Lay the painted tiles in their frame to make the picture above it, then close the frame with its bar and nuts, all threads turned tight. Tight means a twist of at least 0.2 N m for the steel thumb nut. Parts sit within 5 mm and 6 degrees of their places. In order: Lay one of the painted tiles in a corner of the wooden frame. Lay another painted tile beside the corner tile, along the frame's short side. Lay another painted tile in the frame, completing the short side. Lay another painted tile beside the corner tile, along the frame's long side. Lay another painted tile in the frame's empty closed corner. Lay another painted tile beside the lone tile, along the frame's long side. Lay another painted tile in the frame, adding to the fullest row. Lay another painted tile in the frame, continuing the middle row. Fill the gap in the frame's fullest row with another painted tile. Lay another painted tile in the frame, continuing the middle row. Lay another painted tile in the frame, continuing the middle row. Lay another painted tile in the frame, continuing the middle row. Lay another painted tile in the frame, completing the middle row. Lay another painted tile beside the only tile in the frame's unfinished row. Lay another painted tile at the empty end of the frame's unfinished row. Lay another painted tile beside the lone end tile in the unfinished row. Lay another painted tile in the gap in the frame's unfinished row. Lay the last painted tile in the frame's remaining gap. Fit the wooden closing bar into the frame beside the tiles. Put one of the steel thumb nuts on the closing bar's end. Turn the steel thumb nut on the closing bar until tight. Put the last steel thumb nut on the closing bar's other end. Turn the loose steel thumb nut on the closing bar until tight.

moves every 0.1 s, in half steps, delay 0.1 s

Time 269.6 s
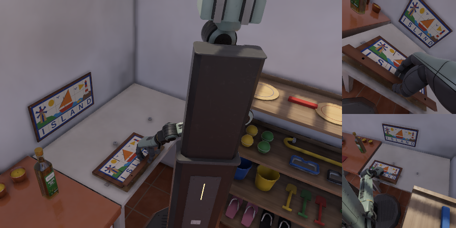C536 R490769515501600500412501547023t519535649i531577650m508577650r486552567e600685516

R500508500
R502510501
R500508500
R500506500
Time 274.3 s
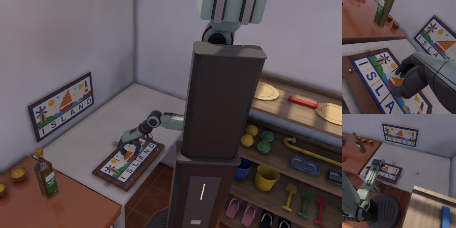C536 R467766522500600500400500504037t519528649i531584650m508584650r486549579e579692503

R446498541502462501500
R445500548500458500500
R446504556500454500500
R448506566500452500500
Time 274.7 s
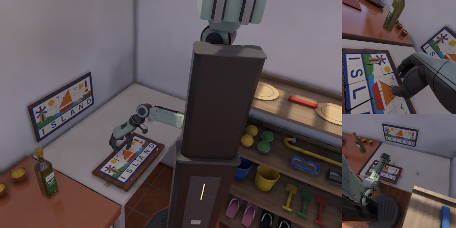C536 R455766530500600500403500475037t519528649i531584650m508584650r486549579e560695508

R456510570501452498500
R464514572501456498500
R473516568500460500500
R482518560502466501500
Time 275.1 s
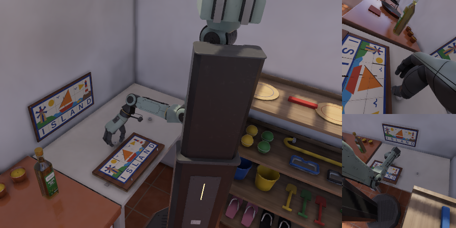C536 R445768545500600500419500442037t519528649i531584650m508584650r486549579e537692522

R489518545502476501500
R495514525500486500500
R498508512
hold
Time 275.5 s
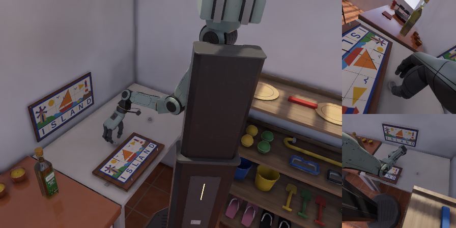C536 R442772555499600499431499427037t519528649i531584650m508584650r486549579e525687533

hold
hold
hold
hold
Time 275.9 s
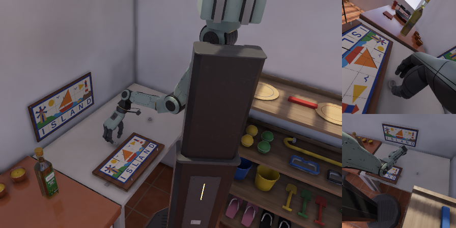C536 R442773556499600500432499427037t519528649i531584650m508584650r486549579e524687533

R500512500501498498500
R501524498
R500528500
R500528500t500502500i500498500m500499500
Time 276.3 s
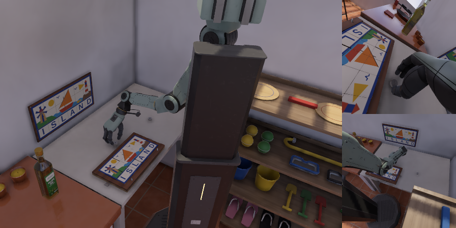C536 R442776556500600500432500426037t519528649i531584650m508584650r486549579e523686534

R500522500t500506500i500495500m500495500
R500516500
Rt500505500i500495500m500495500
Rt500505500i500495500m500495500
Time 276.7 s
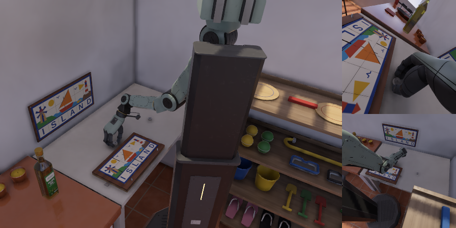C536 R442781556500600500432500426027t519533649i531579650m508580650r486549579e520685536

Rt500505500i500495500m500495500
Rt500505500i500495500m500495500
Rt500500499i500495500m499500500
Rt500504498i499498499m500498499
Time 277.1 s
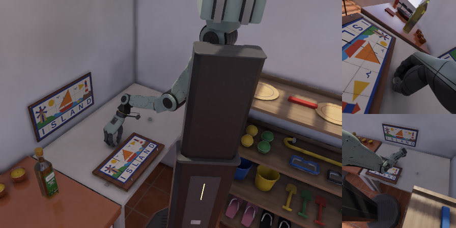C536 R442780556500600500432500426019t520536649i531574650m508575650r486549579e520685536

Rt501511497i499497498m500496498r500500498
Rt501514497i499497498m500495498r500500496
R500500500t501510498
Rt501510498i499494499r500500497
